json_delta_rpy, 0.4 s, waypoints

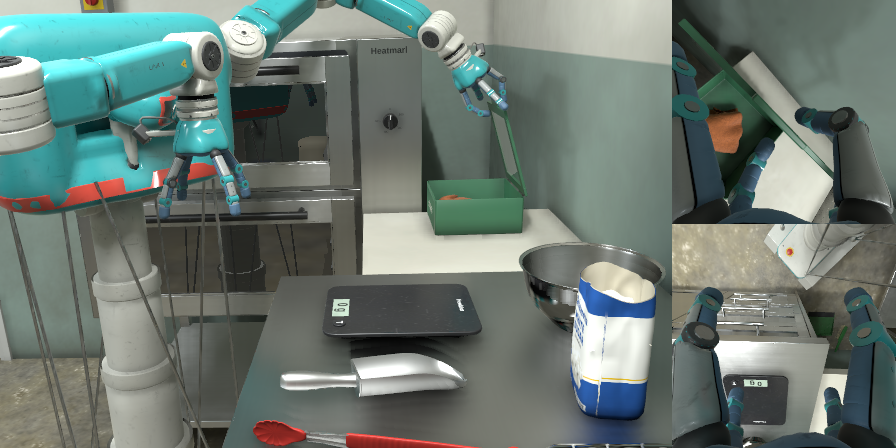R 290 15 220, 0 0 -100, 0 100 0, 126, tips 0 -73 123, 72 0 123, 0 72 123, -72 0 123. L 310 784 283, 40 47 -78, 52 59 62, 31, tips 0 23 123, 94 0 110, 0 -22 123, -95 0 110. Base. Camera 1098 -490 460, -69 66 -29, 70 71 -4

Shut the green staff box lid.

{"right": {"position": {"x": -0.4, "y": 0.0, "z": 0.2}, "thumb": {"thumb_x": 0.0, "thumb_y": 0.1, "thumb_z": 0.0}, "index": {"index_x": -0.1, "index_y": 0.0, "index_z": 0.0}, "middle": {"middle_x": 0.0, "middle_y": -0.1, "middle_z": 0.0}}, "left": {"position": {"x": -42.7, "y": -41.0, "z": -24.6}, "rotation": {"roll": -0.6, "pitch": -0.2, "yaw": 0.5}, "thumb": {"thumb_x": 0.0, "thumb_y": 0.8, "thumb_z": 0.3}, "index": {"index_x": 2.3, "index_y": 0.0, "index_z": -1.8}, "middle": {"middle_x": 0.0, "middle_y": 0.1, "middle_z": 0.2}, "ring": {"ring_x": -2.0, "ring_y": 0.0, "ring_z": -2.0}}, "base": {"forward": -0.1, "left": 0.0, "turn_left": 0.0}}
